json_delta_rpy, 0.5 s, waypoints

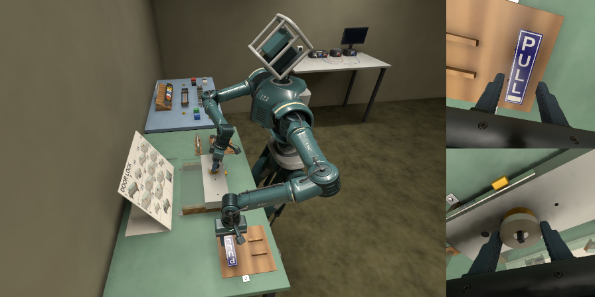R 363 118 124, 26 -5 -96, 22 98 1, 56. L 345 506 68, 0 -1 -100, 100 1 0, 47. Base. Camera 430 1019 887, -10 -80 -59, -99 13 -1

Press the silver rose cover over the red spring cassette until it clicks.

{"right": {"position": {"x": 0.1, "y": -0.1, "z": -12.7}, "grip": 0.42}, "base": {"forward": -0.2, "left": 0.3, "turn_left": 0.0}}
